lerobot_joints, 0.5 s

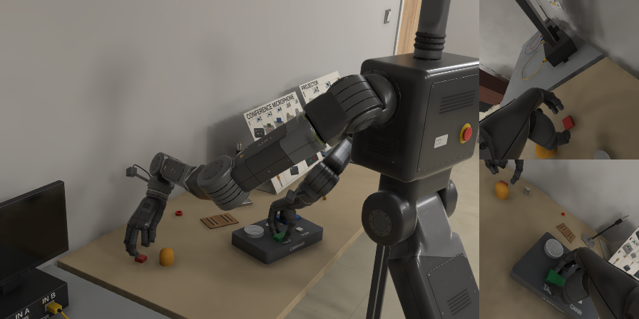R joints 54 -4 -110 98 -164 93 -72, 274 129 56, -1 0 -100, 100 9 -1, 20, tips 15 30 124, 24 66 125, 7 65 126, -10 41 65, -21 39 59. L joints 40 36 -43 59 21 -101 125, 459 472 41, 0 0 -100, 43 -90 0, 42, tips 15 -18 124, 24 -75 125, 6 -75 125, -10 -40 66, -21 -39 60. Torso joints 375. Base. Camera -694 1148 799, 70 -62 -35, -65 -76 5
{"right_j1.pos": 53.6, "right_j2.pos": -4.4, "right_j3.pos": -109.6, "right_j4.pos": 98.1, "right_j5.pos": -163.6, "right_j6.pos": 93.1, "right_j7.pos": -72.1, "right_grip.pos": 21, "right_thumb_x.pos": 15.2, "right_thumb_y.pos": 30.0, "right_thumb_z.pos": 124.2, "right_index_x.pos": 23.6, "right_index_y.pos": 66.0, "right_index_z.pos": 125.4, "right_middle_x.pos": 6.6, "right_middle_y.pos": 64.9, "right_middle_z.pos": 125.6, "right_ring_x.pos": -9.8, "right_ring_y.pos": 40.6, "right_ring_z.pos": 65.4, "right_little_x.pos": -21.2, "right_little_y.pos": 38.7, "right_little_z.pos": 59.3, "left_j1.pos": 39.8, "left_j2.pos": 36.3, "left_j3.pos": -43.4, "left_j4.pos": 59.4, "left_j5.pos": 21.4, "left_j6.pos": -101.2, "left_j7.pos": 125.4, "left_grip.pos": 43, "left_thumb_x.pos": 15.2, "left_thumb_y.pos": -18.4, "left_thumb_z.pos": 124.4, "left_index_x.pos": 23.9, "left_index_y.pos": -75.0, "left_index_z.pos": 125.3, "left_middle_x.pos": 6.0, "left_middle_y.pos": -75.0, "left_middle_z.pos": 125.5, "left_ring_x.pos": -9.8, "left_ring_y.pos": -40.2, "left_ring_z.pos": 65.8, "left_little_x.pos": -21.4, "left_little_y.pos": -38.8, "left_little_z.pos": 59.7, "t1.pos": 374.7, "forward.pos": 0.0, "left.pos": 0.0, "turn_left.pos": 0.0}

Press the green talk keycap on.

{"right_j1.pos": 54.0, "right_j2.pos": -4.3, "right_j3.pos": -109.3, "right_j4.pos": 98.8, "right_j5.pos": -163.3, "right_j6.pos": 93.7, "right_j7.pos": -72.1, "right_grip.pos": 5, "right_thumb_x.pos": 17.3, "right_thumb_y.pos": 50.3, "right_thumb_z.pos": 117.0, "right_index_x.pos": 22.5, "right_index_y.pos": 54.7, "right_index_z.pos": 122.5, "right_middle_x.pos": 5.4, "right_middle_y.pos": 51.4, "right_middle_z.pos": 120.7, "right_ring_x.pos": -9.8, "right_ring_y.pos": 40.6, "right_ring_z.pos": 60.2, "right_little_x.pos": -20.2, "right_little_y.pos": 39.1, "right_little_z.pos": 54.2, "left_j1.pos": 39.7, "left_j2.pos": 36.4, "left_j3.pos": -43.4, "left_j4.pos": 59.6, "left_j5.pos": 21.4, "left_j6.pos": -101.3, "left_j7.pos": 125.5, "left_grip.pos": 43, "left_thumb_x.pos": 15.0, "left_thumb_y.pos": -18.6, "left_thumb_z.pos": 124.6, "left_index_x.pos": 23.8, "left_index_y.pos": -74.5, "left_index_z.pos": 125.0, "left_middle_x.pos": 5.9, "left_middle_y.pos": -74.3, "left_middle_z.pos": 125.1, "left_ring_x.pos": -10.6, "left_ring_y.pos": -40.2, "left_ring_z.pos": 66.0, "left_little_x.pos": -21.0, "left_little_y.pos": -38.6, "left_little_z.pos": 59.9, "t1.pos": 374.7, "forward.pos": 0.1, "left.pos": 0.0, "turn_left.pos": 0.0}
